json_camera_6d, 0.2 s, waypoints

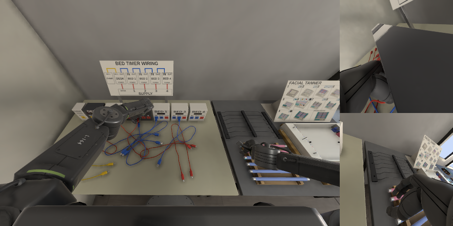R 379 189 587, -9 55 83, 71 -55 45, 27, tips 13 19 104, 17 59 105, 3 59 105, -11 59 102, -23 62 91. L -233 48 816, 0 61 80, 100 4 -3, 7, tips 15 -28 104, 18 -48 106, 5 -47 107, -10 -39 101, -23 -40 92. Base. Head 0 50. Camera 706, 0 -64 -77
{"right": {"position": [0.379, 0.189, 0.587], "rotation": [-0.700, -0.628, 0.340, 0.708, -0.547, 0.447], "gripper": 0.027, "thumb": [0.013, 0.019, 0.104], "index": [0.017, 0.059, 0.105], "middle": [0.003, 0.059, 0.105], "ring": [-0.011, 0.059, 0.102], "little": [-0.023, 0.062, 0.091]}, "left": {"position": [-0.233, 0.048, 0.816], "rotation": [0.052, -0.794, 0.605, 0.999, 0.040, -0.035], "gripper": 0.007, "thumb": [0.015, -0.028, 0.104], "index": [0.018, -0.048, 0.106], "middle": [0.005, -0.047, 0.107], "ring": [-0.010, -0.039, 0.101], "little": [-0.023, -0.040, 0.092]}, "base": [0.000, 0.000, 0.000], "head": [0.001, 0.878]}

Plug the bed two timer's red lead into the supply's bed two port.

{"right": {"position": [0.379, 0.188, 0.587], "rotation": [-0.700, -0.628, 0.340, 0.708, -0.547, 0.447], "gripper": 0.028, "thumb": [0.013, 0.020, 0.104], "index": [0.017, 0.060, 0.106], "middle": [0.003, 0.060, 0.105], "ring": [-0.011, 0.059, 0.102], "little": [-0.023, 0.061, 0.092]}, "left": {"position": [-0.233, 0.039, 0.823], "rotation": [0.053, -0.823, 0.566, 0.999, 0.042, -0.032], "gripper": 0.000, "thumb": [0.019, -0.066, 0.082], "index": [0.016, -0.024, 0.094], "middle": [0.004, -0.030, 0.098], "ring": [-0.009, -0.036, 0.100], "little": [-0.023, -0.041, 0.092]}, "base": [0.000, 0.000, 0.000], "head": [0.000, 0.878]}
